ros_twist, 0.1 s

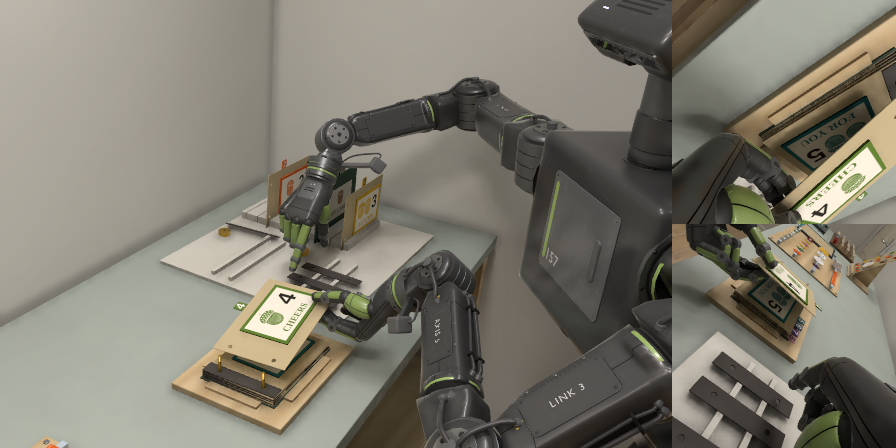R 380 -411 918, 0 1 -100, 61 79 0, 72, tips 15 -12 123, 15 106 124, 6 44 75, -10 40 66, -22 39 59. L 395 -191 946, 80 -61 0, 8 10 99, 0, tips 14 -38 124, 24 -54 125, 6 -52 126, -10 -42 57, -21 -41 52. Base. Camera 567 738 1528, -18 -89 -42, -98 17 7

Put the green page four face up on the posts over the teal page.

right_twist: {linear: {x: 0.000, y: 0.000, z: 0.000}, angular: {x: 0.00, y: 0.00, z: 0.00}}
right_gripper: {position: 0.061}
right_thumb: {thumb_x: 0.000, thumb_y: 0.113, thumb_z: 0.009}
right_index: {index_x: -0.009, index_y: -0.119, index_z: 0.020}
right_middle: {middle_x: 0.000, middle_y: 0.000, middle_z: 0.000}
right_ring: {ring_x: 0.000, ring_y: 0.000, ring_z: 0.000}
right_little: {little_x: 0.000, little_y: 0.000, little_z: 0.000}
left_twist: {linear: {x: -0.009, y: 0.002, z: -0.021}, angular: {x: 0.14, y: -0.19, z: 0.00}}
left_gripper: {position: 0.000}
left_thumb: {thumb_x: 0.000, thumb_y: 0.000, thumb_z: 0.000}
left_index: {index_x: 0.000, index_y: 0.000, index_z: 0.000}
left_middle: {middle_x: 0.000, middle_y: 0.000, middle_z: 0.000}
left_ring: {ring_x: 0.000, ring_y: 0.000, ring_z: 0.000}
left_little: {little_x: 0.000, little_y: 0.000, little_z: 0.000}
cmd_vel: {linear: {x: 0.000, y: 0.000}, angular: {z: 0.00}}
